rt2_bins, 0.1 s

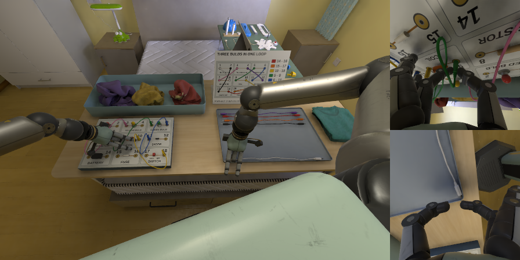R 372 -283 62, -3 3 -100, -89 46 4, 18, tips 0 -19 129, 23 100 132, 0 17 131, -23 103 129. L 624 198 64, 32 -39 -87, 76 66 -2, 4, tips 0 12 144, 23 -78 145, 0 -9 146, -23 -77 145. Base. Head -19 54. Camera 124 -24 688, 55 -19 -81, -32 -95 0

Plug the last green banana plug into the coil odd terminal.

0 128 128 128 128 128 128 219 128 128 128 128 128 128 128 128 128 128 128 128 128 128 128 128 128 128 214 128 129 127 128 128 128 128 128 128 128 128 128 128 128 128 128 128
